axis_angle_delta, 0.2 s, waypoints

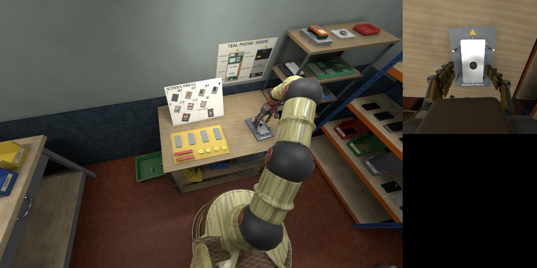R 655 -333 81, 0 0 -100, 23 -97 0, 83. Base. Camera 50 177 967, 53 -6 -85, -11 -99 0

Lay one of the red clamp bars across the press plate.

position: -1.1 4.3 2.0; rotation: 0.03 -0.01 1.00 5.1
base: 0.0 0.0 0.0
